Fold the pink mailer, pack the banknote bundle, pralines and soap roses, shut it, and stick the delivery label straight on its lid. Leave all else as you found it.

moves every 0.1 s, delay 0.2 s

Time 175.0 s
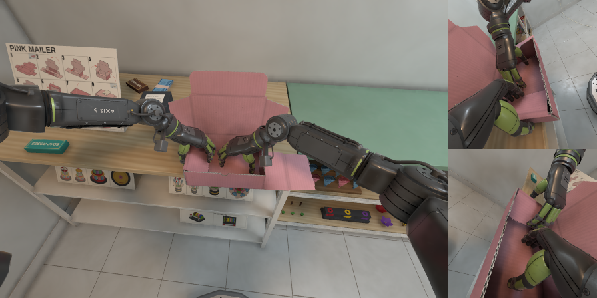C548 R512639355500600501405499531084t515497624i521596625m504596625r488597622l472597606e586581295 L477632355496600495403495476062t515489625i521414626m504411625r488411621l473414610e406547310 E507548

L493510498497506491500t500496499i500503499m500504499r500501500l499503500
L492505498504503496500t500496499i500504499m500504499l500502500
L492502498507500500500t500496499i500504500m500505500r500501500l500501500
Lt500496499i500504500m500505500
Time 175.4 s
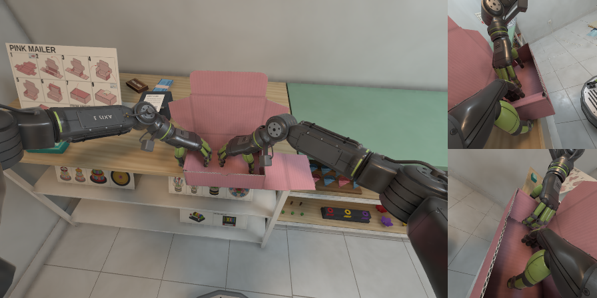C548 R512639355500600501405500531084t515497625i521596625m504596625r488597622l472597606e586581295 L475637354508599488401507486053t515484624i521418625m504414625r488412621l472416609e404559308 E507548

Li500504500m500505500
R500500500500500500500 L500500500t500496500i500504500m500505500r500501500
Lt500496500i500504500m500506500
Rt500504500 Lt500494500i500505500m500506500r500502500l500501500
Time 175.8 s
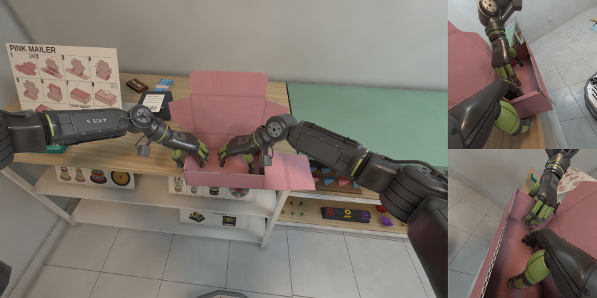C548 R512639355500600501405500531083t515498625i521596625m504596625r488597622l472597606e586581295 L474637354508599493401507486046t515479623i521421625m504417625r488412621l472416609e401558306 E507548

Rt499500500m499499500 Lt500493499i500505499m500506499
Lt500492499i500506499m500506499
Rt500498499m499498499 Lt501492498i500507499m500507499r500502500l500501500
R502502497t500498499 Lt501491498
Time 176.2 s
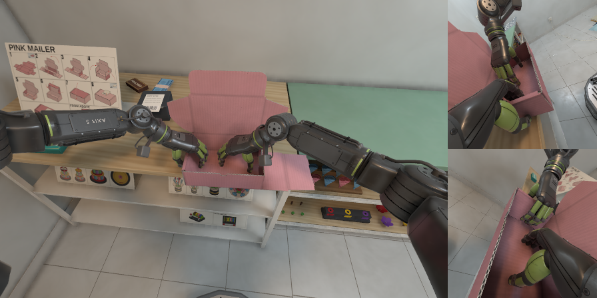C548 R512639354500600501405500531080t515502625i521596625m505597626r488597622l472597606e586581294 L473637353508599494401507486035t515474623i521426625m504422625r488414621l472417609e401558305 E507548

R504508494499500500500t500497499 L502498498t501490498i500506499m500506499r500502500
R505513492 L502497497t501489497i500506499m500505499r500502500l500501500
R505514492498499500500t502497500 L502497498501501500500t501488497i500506499m500505499r500502500
Rt503496500 Lt501486496i500506499m500505499r500503500l500501500
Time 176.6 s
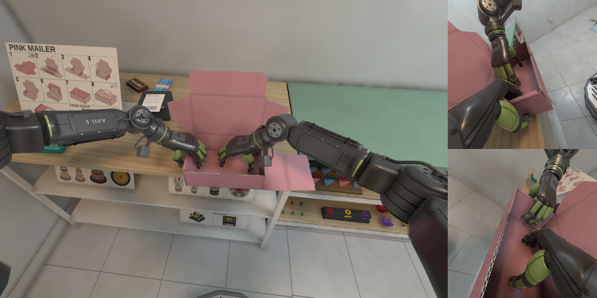C548 R512639354500600501405500530081t513501624i521596625m504596625r488597622l472597606e587581294 L474637353508599494401507486027t515471623i521431624m504427625r488416621l472418609e401558305 E507548

Rt504495500 Lt501486496i499507499m500506499l500501500
Rt505495500 Lt501484495i499507499r500503500
Rt506494500 Lt502482495i499508499m500506499r500503500l500502500
Rm502500501 L502498500t502481494i500509498m500507499
Rt507493500 Lt502479493i500510497m500508498r500503500
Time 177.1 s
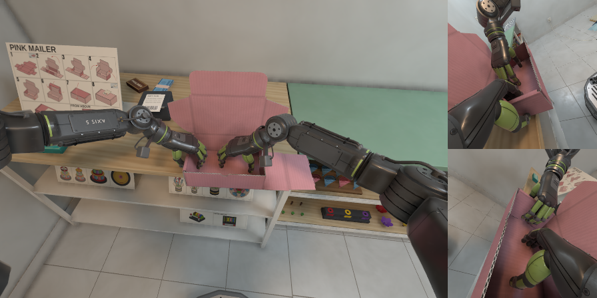C548 R512639354500600501405500530081t512501624i521596625m503596625r488597622l472597606e587581294 L474637353508600494401507487025t515470623i521432625m504428625r488420621l473419609e401558306 E507548

Rm502500501 Lt502478492i500511497r500503500l500502500
Rt507494499 Lt502477491m501508497r500503500
Rt507493499 Lt502475491i500511497m501508498r500503500l500502500
Lt502475490r500503500l500502500
Rt507494499m501501501 Lt503474490i499512497m500509498r500504499l500502500
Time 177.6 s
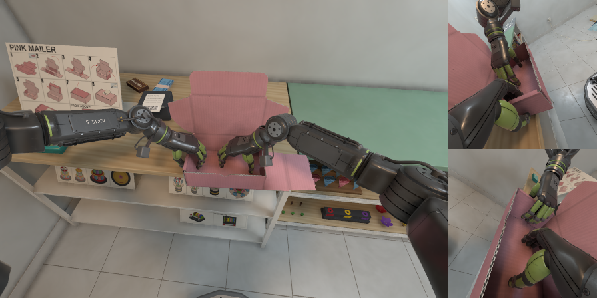C548 R512639354500600501404500530082t514499625i521596625m504595625r488597622l472597606e587581294 L474637353508600494401507487023t515469623i521434625m504430625r488424621l473422609e401558305 E507548

Rt507494499 Lt503472489i499513496m500510497r500504499l500502500
hold
Lt503470487i499514496l500502500
Lt503469486l500502500
Rt505498499
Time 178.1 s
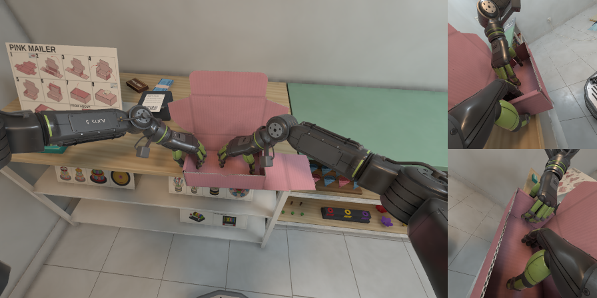C548 R512639354500600501405499530086t516496624i521596625m504596625r488597622l472597606e587582294 L474637353508600494401507487022t516469624i521434625m504430625r488427621l473424609e401558305 E507548

Rt505498500 L502498500t503468485i500514495m500509497r500502500l500502500
Rt504499500m501501502 L501498501
Lt504466484i500516495m500511497r500503500l500502500
Rt504500500 L502498501t504466484r500503500l500502500
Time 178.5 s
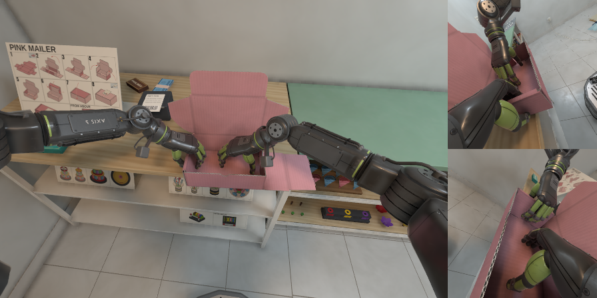C548 R513639354499600501404499530086t516495624i521596625m504596625r488597622l472597606e587582294 L473637353508600494401507487019t516468623i521436624m504432625r488428621l473426609e401558305 E507548

Lt503465483i499515495r500503500
R504514494 Lt503464481i499515494m501510497r500504500l500502500
Rt503501501 Lt503464480i499515494m501509497l500502500
Rm501502501 Lt504466481i499513495m501508497r500504499l500503500
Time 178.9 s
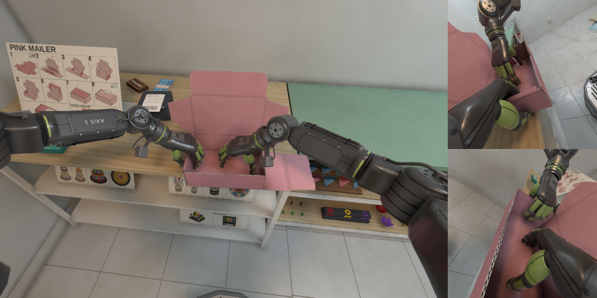C548 R513639354499600501405499530086t516495624i521596625m504596625r488597622l472597606e588582294 L473637353508600494401507487010t517464623i521441624m504437624r488432621l473429609e401558305 E507548

Rt502503501 Lt504465480m500509497r500504499
Rt502504501m501503501 L504499501497499499500i499514495
L504502502494499499500l500502500
Rt502504501 L504506502492500498500t504464479
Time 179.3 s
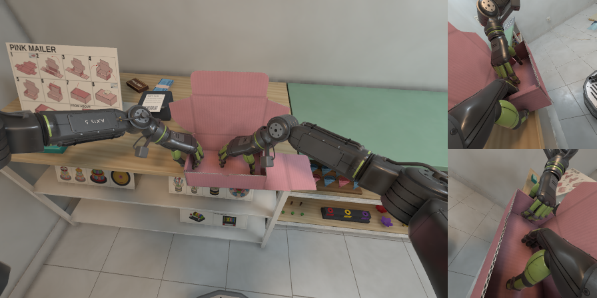C548 R513639354499600501405499530086t516495624i521596625m504595625r488597622l472597606e588582294 L472637353507600494401506487005t516461622i521443623m505440624r488435620l473430609e401558306 E507548

Rt502504501m502502501 L504509502491500498500
L503511503490499499500t505464479i499516492r500502500l499502500
Rt502504500 L503514503489499499500r500502500
L503517502491498498500t504468483i500512494m500506497
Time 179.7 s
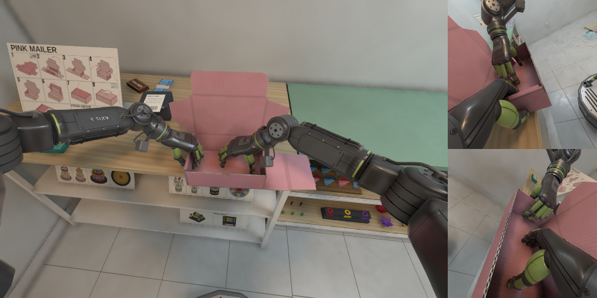C548 R513639355499600501405499530085t515496625i521596625m503597625r488597622l472597606e587582295 L473637354508599485401507488004t516462622i521444624m504441624r488437620l474431609e404561308 E507548

L502519502t504471485i502510495m500504498
L502520502t503471486i502509496r500501500
Rt504504501m503499501
Lt503468485i499510496r500501500
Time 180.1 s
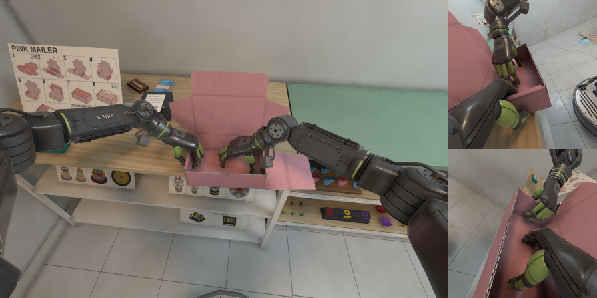C548 R513639355500600502405499530085t514497624i521596625m504598625r488597622l472597606e587582296 L473638355509598480401507490005t516464623i520446623m504443623r488438620l474431609e407562311 E507548

L501518500494497499500t503467484r500502500
Rt505505501m502498500 Lm501504499
Ll499502500
Rt504507501i500497500m501497500r500498500l500498501 Lt503466483i500511495r500502500
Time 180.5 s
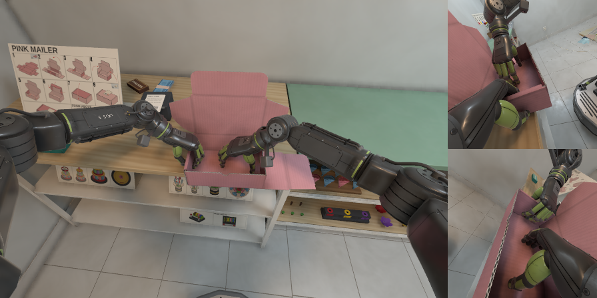C548 R513639355499600501405499530085t514497624i521596625m504598625r488597622l472597606e587582296 L473638356509598480401507490005t517464623i521446623m504443622r488439620l474431609e408563311 E507548

R503504497t502507500i500494500m500494500r500495500l500496502 L502516500496496499500t504462480i499513494m500505498r500503499
R503491497t501507500i500494500l500496502 L502513499499496500500t504462479
R502472499t500506500i500495500m500494501r500495500l500496502 L501510497501496500500r500504499l499502500
R501453501m500495500r500496500l500497501e510476504 L499506494502497500500i501517492m500507497r500504499l499502500
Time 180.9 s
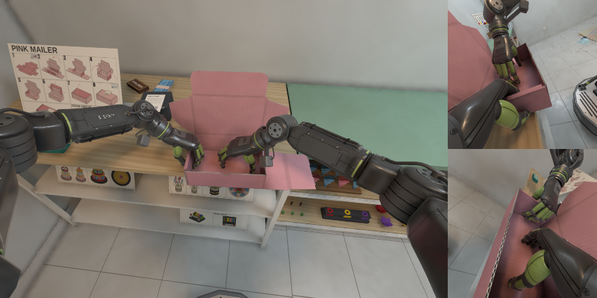C548 R513639354500600500405500530081t515500624i521593625m504598625r488595622l472596607e587582296 L473638355509598480401507490004t517464623i521446623m505443623r488440621l474432609e407562311 E507548

R502451498501502501500t500513500i500493500e511475504 L498503493503497501500
R503455495501504502500t500501500i500499500 L499500493504498501500l500502500
R508467492502509504500 L500499494504500501500
R512481491503514505500 L500500498502501501500t502468481r501505498l500502500
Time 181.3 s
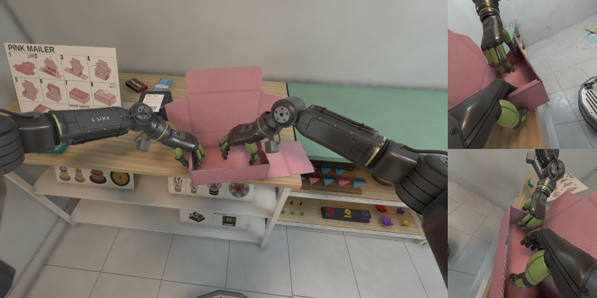C548 R513624352500600500405500531067t515507624i521587625m504589625r488589622l472591609e591573295 L473638353509599485401507486003t518459621i523441624m504440624r487439621l472434609e403560306 E507548

R514492489504516506500 L500500500500502501500t500475487i496515494m500506498r501504499
R513496489504516507500 L500500501500502500500t500478489i496514495r500503499
R513497489504516507500 L500500502500502500500m500505498l500501500
R513498489504516507500 L500500503500503500500t501475487i499515494m501506497r500504499l500501500
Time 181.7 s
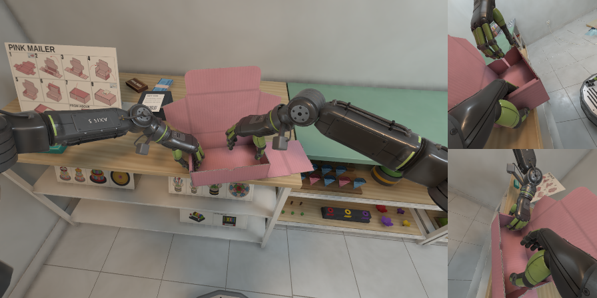C548 R517614349493600505412491548067t515506624i521588625m504589625r488589622l472591609e601571289 L473638353508599488401507488004t519459622i523441624m504440624r488440621l473436609e402560306 E507548

R512498489504516507500 Lt502471484i500518492m501508496
R512498489503516507500 Lt502472485i500517493l500501500
R512497489503516507500 L500495499t500487495i500508498m500503499r500501499
R512498489504516507500 L500487499t500501500i499499500m499499500r500499500l500499500
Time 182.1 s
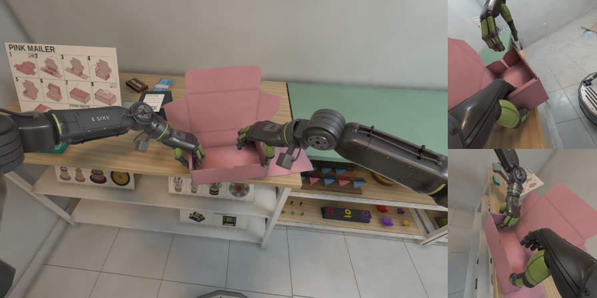C548 R522613345485598515428479566067t515506624i521588625m504589625r488589622l472591609e610574280 L473638354508599488401507491004t518459622i520441624m504440624r487441621l473437609e404560307 E507548

R512498489504516507500 L500474499t500503500i499497500m499497500r500497500l500496500
R513498489504516507500 L500463499t500504500i499495500m500495500r500495500l500494500
R513497489504516507500e506513481 L502457499501500501500t498517501i500486500m500486500r500487500l500488500
R512497489504516506500e505513482 L505457498501499501500t497522502i500482501m500485501r500488500l500487500
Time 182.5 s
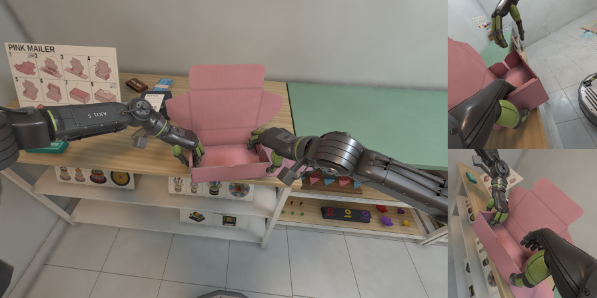C548 R527612341479595524449468580067t515506624i521588625m504589625r488589622l472591609e615580270 L473632354508599488401507491008t519461622i520439625m504439624r487439621l473436609e402557306 E507548

R512498489504516506500e502515483 L520469498503496502500t497519502i501488501r500488500l500489500
R512499489504516506500 L539487498506492505500t498510501i501496500m500495501r500493500
R514500489505516506500 L547505498506491506500
R516500489506516506500 L542519499506492505500
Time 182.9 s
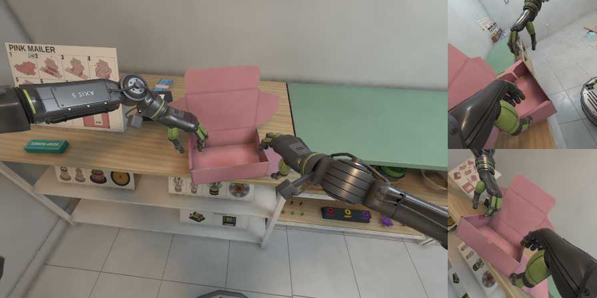C548 R532611337477591535473459587067t515506624i521588625m504589625r488589622l472591609e618586262 L477616354507599491401506488043t516481624i520422625m504424625r487426621l473422609e401548306 E507548

R517503488507516504500 L527533499504495503500
R519506487509515502500 L512542500
R521510486512514500500 L502539500
R524513486513512497500e503509469 L500529500
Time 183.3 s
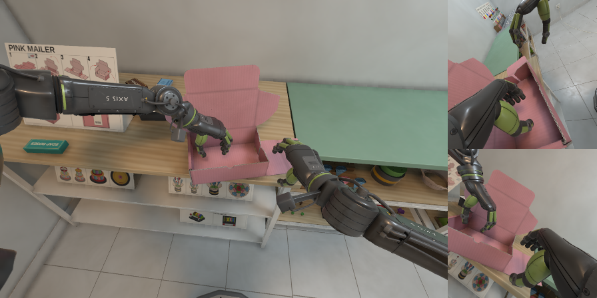C548 R539611333480585548498450587067t515506624i521588625m504589625r488589622l472591609e617594253 L493623354499600499403499478047t515484624i521423625m504422625r487422621l473420609e413543312 E507548

R525516487514509494500e505503470 L500519500
R527518488515508492500e504502471 L500514499
R527521488515507492500 L500512499
R525522489515506492500 L500513499
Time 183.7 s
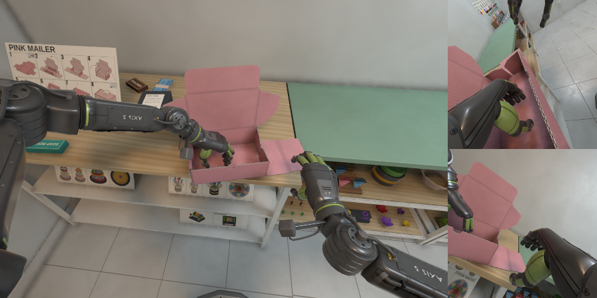C548 R550616328493575566510435575067t515506624i521588625m504589625r488589622l472591609e619598240 L494637355500600499403499478047t515484624i521423625m504422625r487422621l473420609e417552314 E507548

R522526493516505492500 L499511499
R517531498516504494500 L498511498500500500500
R510532502514502496500 Lt499497500
R505530504512501497500e485517504 Lt499496500
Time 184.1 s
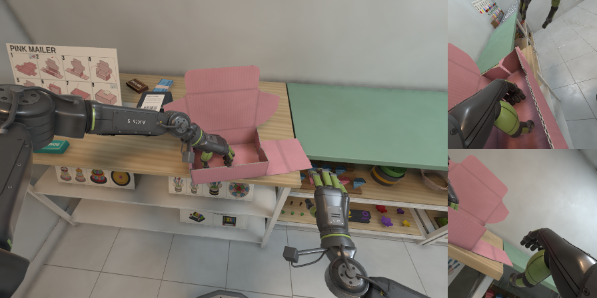C548 R562626325507557582508418557067t515506624i521588625m504589625r488589622l472591609e618600231 L494640356499600500403499477049t516487624i521423625m504423625r487422621l473420609e418554316 E507548

R501521503508500499500 Li500499501
R500508502504500500500 Li500500501
Lt500490500i500503500m500501500
Lt500485499i500506500m500503500
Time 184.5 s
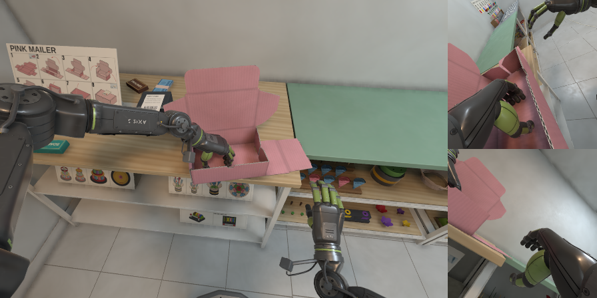C548 R565638326510541590505409541067t515506624i521588625m504589625r488589622l472591609e613606231 L494640356499600500403499477049t516487624i521423625m504423625r487422621l473420609e418553316 E507548

Li500506499
Lt500487499i500505500
Lt500490499i500503499m500499500
R500499502 Lt500494500i500498500
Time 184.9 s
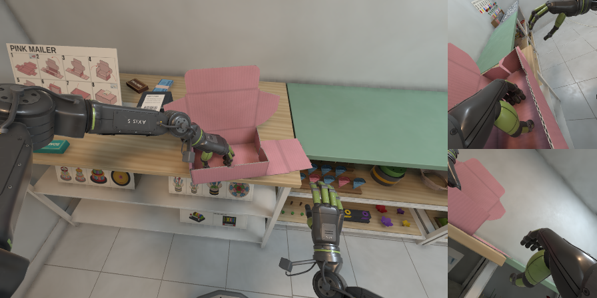C548 R565638326511540591505409540067t515506624i521588625m504589625r488589622l472591609e612607231 L494640356499600500403499477046t516485624i521424625m504425625r487422621l473420609e418554316 E507548

Lt499495500m500498500
Lt499497500i500497500
hold
Lt499497500
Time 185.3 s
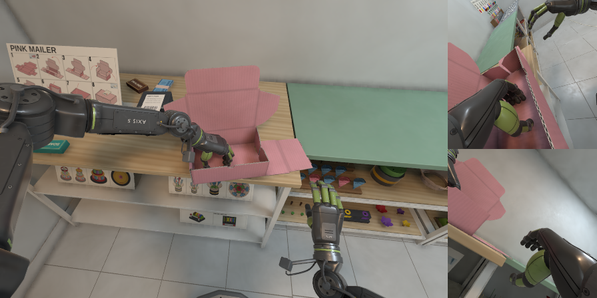C548 R565638326511541591505409540067t515506624i521588625m504589625r488589622l472591609e612607231 L494640356499600500403499477043t516484624i521427625m504425625r487422621l473420609e418553316 E507548

R500497502498500500500t500492500i500508500m500507500r500508500l500506498 Lt499498500m500498500
R499487506491500501500t500482499i500515500m500518500r500517500l500512494 Li500498501
R499477510485499502500l500512494
R498473511483498503500r500510500l500508496 Lm500499501
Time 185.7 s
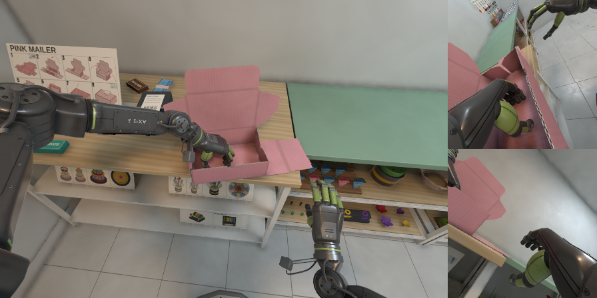C548 R565637326511543589505410543076t515502624i521592625m504592625r488593622l472594607e613606231 L494640356499600500403499477045t516485624i521425625m504424625r487422621l473420609e418553316 E507548

R497473513483498503500i500504499l500502499
R496476515482498503500l500501500
R496481518482498503500
R495488522482497503500
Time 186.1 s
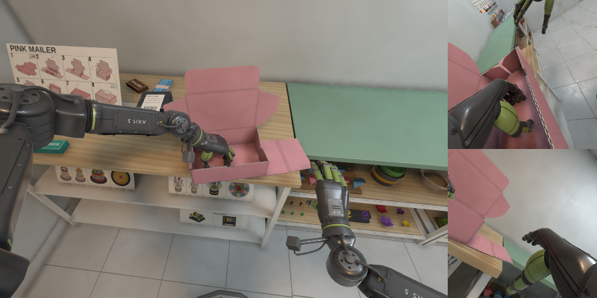C548 R564627331507565576508424564096t515488623i521604625m504606625r488607622l472603603e619599233 L494640356499600500403499477046t516485624i521426625m504423625r487422621l473420609e418554316 E507548

R494495527482496502500
R494501533482496502500e498489537 Lt499498500
R494504536482496503500
R493506536482495503500
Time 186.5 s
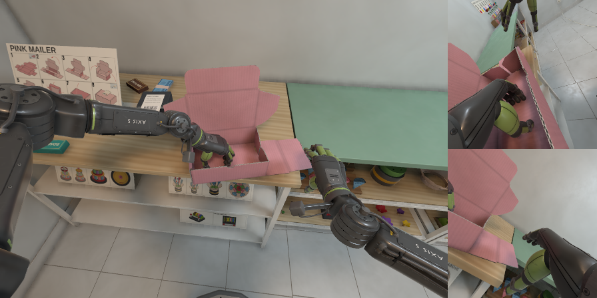C548 R562623341501583556507444583096t515488623i521606624m504607625r488607622l472603603e620595244 L494640356499600500403499477046t516485624i521426625m504423625r487422621l473420609e418554316 E507548

R493506536482495503500
R494506536482496502500
R493506536482496502500
R493507536482495503500
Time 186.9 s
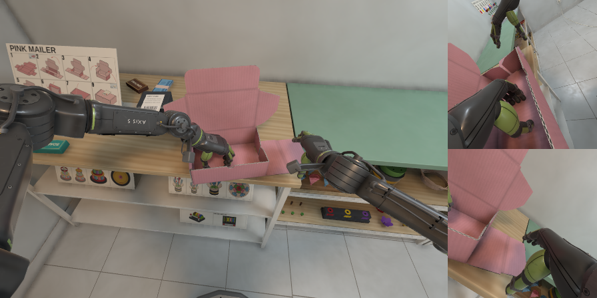C548 R559626356495595532503468595096t515488623i521606624m504607625r488607622l472603603e617590261 L494640356499600500403499477046t516486624i521426625m504423625r487422621l473420609e418554316 E507548

R493507536483495503500
R493508535484496502500
R494510530486497502500 L497510497
R496514518491498501500 L497508497
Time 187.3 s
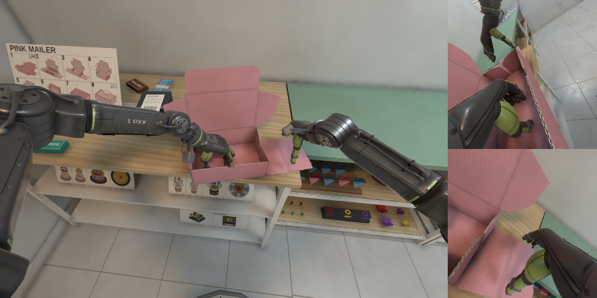C548 R557630371490599505497495600096t515488623i521606624m504607625r488607622l472603603e607585278 L494640356499600500403499477046t516486624i521426625m504423625r487422621l473420609e418554316 E507548

R498517508495499500500 L497507497
R499518501 L498507497
R500516496
R501509490501502500500 L498507497500501500500
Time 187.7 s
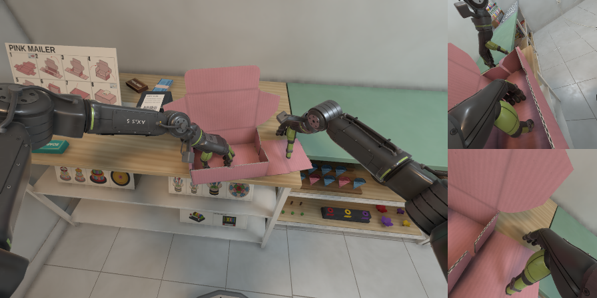C548 R555636377488599491494508599096t515488623i521606624m504607625r488607622l472603603e596583288 L494640355500600500403500477046t516485624i521426625m504423625r487422621l473420609e418553315 E507548

R502505484500503500500 L497507496500503500500
R503504481499504500500m499496502e514501489 L497507495500504500500
R503504479498505500500m499494502 L496507494499505500500
R503504476498506500500m499493502r500498500 L496507493499507500500
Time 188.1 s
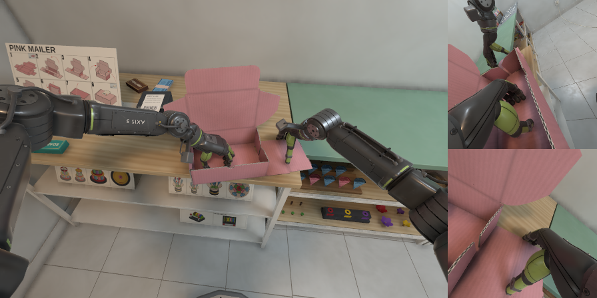C548 R555639373488599494496505600096t515488623i521606624m505611624r488608622l472603603e598586285 L494640355500600501402500480046t516484624i521424625m504422625r487422621l473420609e417554315 E507548

R502504475498507500500m499491502 L495507493500507500500
R501504476497507500500m499490502r500497500 L495507493500507500500
R500504478497507500500 L495507494500507500500
R500504479498506501500m499489503 L496507495500506500500
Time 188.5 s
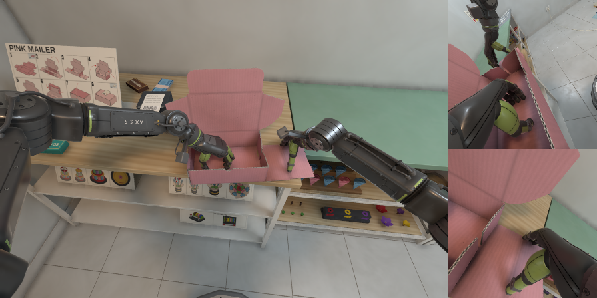C548 R556639365488599496505505600096t515488623i521606624m504612624r488608621l472603603e604586280 L493640353500600500401500488046t516483624i521424625m504422625r487422621l473420609e416556314 E507548

R500504480498506501500m500488503r500499501 L496507495500506500500
R500504482497506500500m500487503 L496507495499505500500
R499504484497505500500r500500501 L496507496499504500500
R499504487497503500500m500487502r500501500 L496507496500504500500
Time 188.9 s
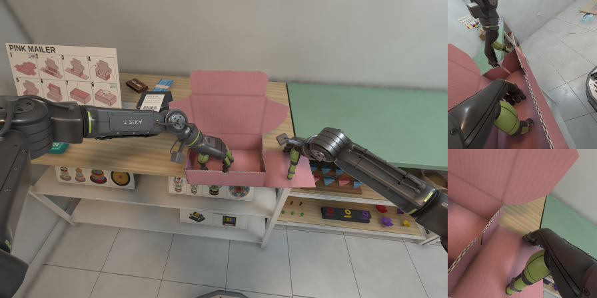C548 R556639358487599497514504599096t515488623i521606624m504610625r488606622l472603603e607588275 L493640352500600500400500498046t516483624i521424625m504422625r487422621l473420609e415558314 E507548

R500502492497502500500t500508501i500493501m500485500r500492500l500493503 L497505497500502500500
R504495501t500511501i500488501m500491500r500500499l500490505 L498500500500497500500
R506487507499501501500t500515501i500486501m500501500l500490505 L500495504500492500500
R507481504505501499500t500507500i500495500m500499500r500501500l500499500 L503494508500487500500
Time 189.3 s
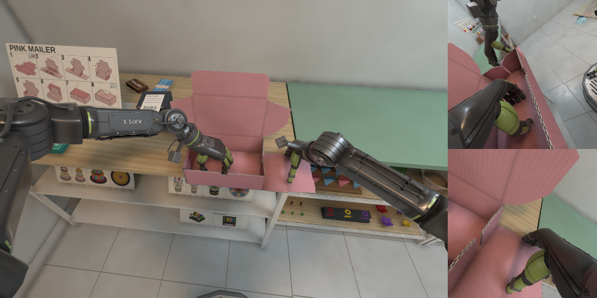C548 R556638354487599497518505598095t515492624i521601625m504603625r488602622l472598605e609588274 L492639351500600500400500501046t515483624i521424625m504422625r487422621l473420609e415559314 E507548

R507482494510500497500t500514501i500495501m500493500l500499500 L504496507500485500500t500501501i500499500
R505488483514500496500t500501500i500500499m500499500r500498500l500498501 L503500505500488499500
R503493478516500496500t500502500i500497500m500491500r500488500e515503476 L502505503500492500500
R501495476517500496500i500498499m500495500l500498501e514504475 L500510501
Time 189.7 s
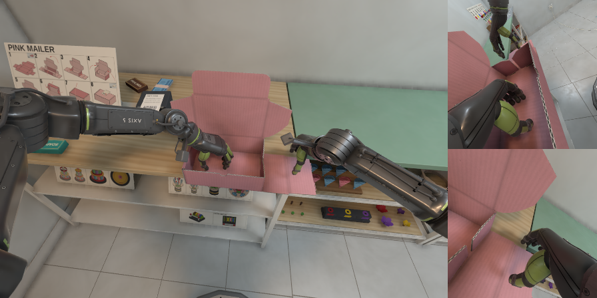C548 R559632354490599506518496598073t515507625i521591626m504597625r488603622l472593608e611587271 L493639354500600500402500482046t515484624i521423626m504423625r487422621l473420609e415554313 E507548

R501496477517500496500i500499500m500495500r500488500 L499512500
R501497478516500495500t501520499i500489500m500498500
R501497479516500495500t500500499i500499500m500499500 L498512498t498497500
R501498478517500496500t500496500i500501500m500496500 Lt498496499m500499500
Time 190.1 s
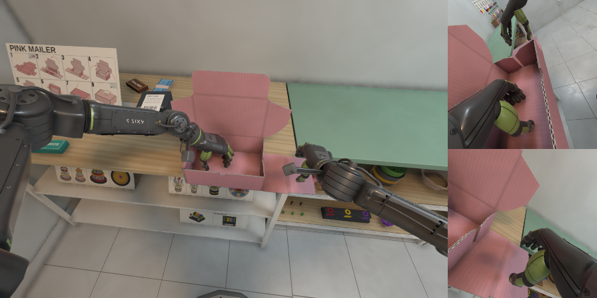C548 R560630346496595531517470594069t515506625i521589625m504592625r488590622l472590609e617589261 L494639356499600500403499477049t516487625i521423625m504423625r487422621l473420609e417554316 E507548

R501498478517500496500 Lt498495499
R501498478517500495500t500495500 Lt498494499
R501498478516500495500
R502498479516500496500e502504479 Lt497493500i499499500
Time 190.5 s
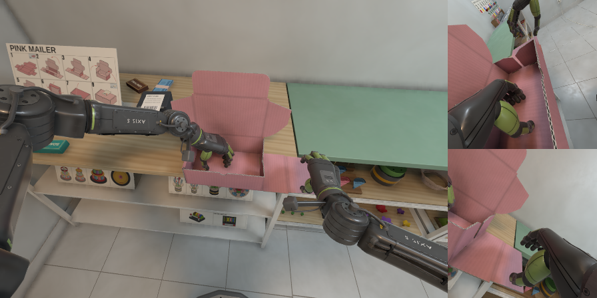C548 R561628338502584554514446583067t515506625i521588625m504589625r488589622l472590609e620592250 L494640356499600500403499477050t516488624i521423625m504423625r487422621l473420609e418554316 E507548

R503499480517500496500e501503482 Lt497492500
R502502481517500495500 Lm500498500
R502507484517501495500 Lt497491500
R503515490517501497500 Lm500499501
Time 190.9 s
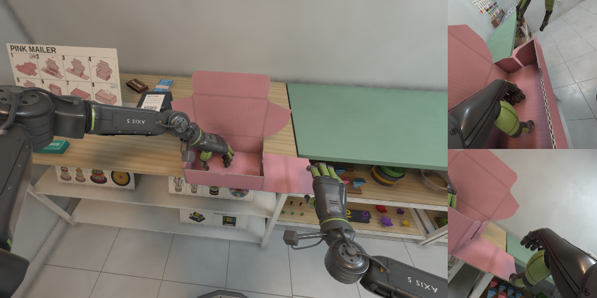C548 R562626329507567574510426567068t515506624i521588625m504588625r488589622l472590609e621595240 L494640356499600500403499477050t516487624i521422625m504422625r487422621l473420609e417554316 E507548

R503522496515500497500 Lt497491500
R503526501513500498500 Lt497490500
R502525504510500499500
R501515503505500499500
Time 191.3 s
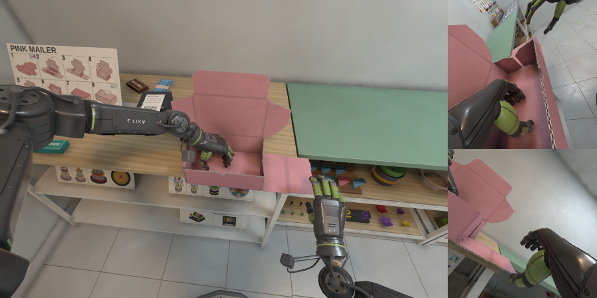C548 R563633325510547587506412547068t515505624i521588625m504588625r488589622l472590609e618600236 L494640356499600500403499477050t516486624i521422625m504422625r487422621l473420609e418554316 E507548

Lt497489499
Li501500500
hold
R500500501500500500500e501498504 Lt496488499i501501500m501500501
R499500501e503494512
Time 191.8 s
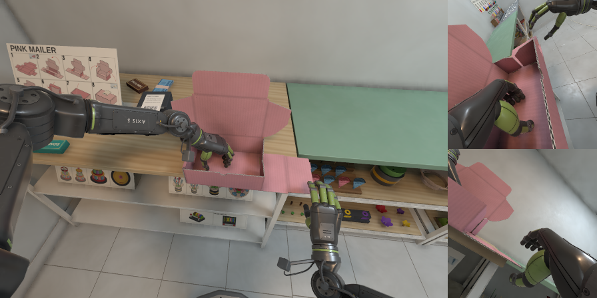C548 R564638326511541591505409541068t515505624i521588625m504588625r488589622l472590609e614605236 L494640356499600500403499477050t516486625i521422625m504422625r487422621l473420609e418554316 E507548

Re505491519
R500500502e505490521 Lt496488498
Re503490521 Lt496487498m500501500
Re502490521
